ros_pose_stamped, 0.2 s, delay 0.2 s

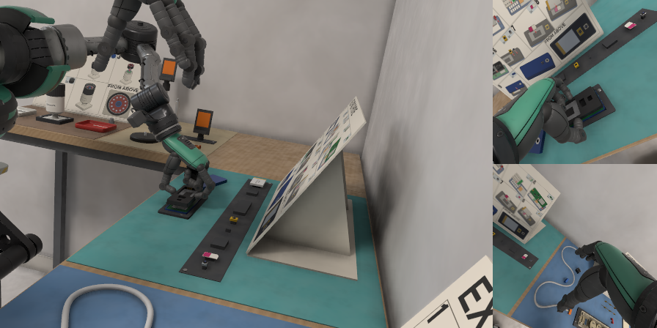R 480 -189 308, 0 0 -100, 100 0 0, 96, tips 15 -12 123, 21 106 124, 4 106 125, -13 107 122, -28 104 102. L 467 150 16, 0 -2 -100, -100 7 0, 26, tips 16 -19 107, 16 -75 107, 6 -45 63, -10 -42 55, -22 -41 51. Base. Camera 666 -713 359, -9 96 -27, 98 13 14
right_pose: {position: {x: 0.4802, y: -0.1889, z: 0.3075}, orientation: {x: -0.707, y: -0.707, z: 0.000, w: 0.000}}
right_gripper: {position: 0.0960}
right_thumb: {thumb_x: 0.0149, thumb_y: -0.0120, thumb_z: 0.1231}
right_index: {index_x: 0.0211, index_y: 0.1056, index_z: 0.1242}
right_middle: {middle_x: 0.0039, middle_y: 0.1063, middle_z: 0.1253}
right_ring: {ring_x: -0.0125, ring_y: 0.1067, ring_z: 0.1216}
right_little: {little_x: -0.0281, little_y: 0.1044, little_z: 0.1022}
left_pose: {position: {x: 0.4667, y: 0.1504, z: 0.0162}, orientation: {x: 0.681, y: -0.733, z: 0.008, w: 0.008}}
left_gripper: {position: 0.0261}
left_thumb: {thumb_x: 0.0164, thumb_y: -0.0187, thumb_z: 0.1070}
left_index: {index_x: 0.0163, index_y: -0.0749, index_z: 0.1071}
left_middle: {middle_x: 0.0064, middle_y: -0.0447, middle_z: 0.0629}
left_ring: {ring_x: -0.0104, ring_y: -0.0425, ring_z: 0.0555}
left_little: {little_x: -0.0219, little_y: -0.0415, little_z: 0.0507}
base: {forward: 0.0000, left: 0.0000, turn_left: 0.000}

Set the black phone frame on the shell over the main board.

right_pose: {position: {x: 0.4804, y: -0.1888, z: 0.3075}, orientation: {x: -0.707, y: -0.707, z: 0.000, w: 0.000}}
left_pose: {position: {x: 0.4662, y: 0.1518, z: 0.0078}, orientation: {x: 0.683, y: -0.730, z: 0.003, w: 0.012}}
left_gripper: {position: 0.0111}
left_thumb: {thumb_x: 0.0167, thumb_y: -0.0257, thumb_z: 0.1048}
left_index: {index_x: 0.0173, index_y: -0.0681, index_z: 0.1057}
left_middle: {middle_x: 0.0064, middle_y: -0.0447, middle_z: 0.0628}
left_ring: {ring_x: -0.0102, ring_y: -0.0424, ring_z: 0.0555}
left_little: {little_x: -0.0214, little_y: -0.0413, little_z: 0.0512}
base: {forward: 0.0001, left: 0.0000, turn_left: 0.000}
